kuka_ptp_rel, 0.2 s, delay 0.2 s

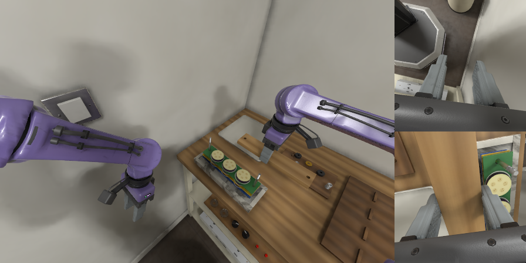R joints 124 64 68 113 -35 -114 45, 450 -271 1035, 0 0 -100, -64 77 0, 58. L joints 161 1 24 128 0 -70 12, 315 179 962, -29 29 -91, 71 71 0, 39. Torso joints 725. Base. Head -3 43. Camera 133 -5 1447, 73 -4 -68, -5 -100 0

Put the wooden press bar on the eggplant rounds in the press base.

R: PTP_REL {A1 -0.98, A2 -6.33, A3 1.55, A4 -4.57, A5 1.45, A6 0.31, A7 1.54}
R: GRIP(47.6)
L: PTP_REL {A1 0.05, A2 -0.05, A3 0.09, A4 0.01, A5 0.07, A6 -0.05, A7 0.08}
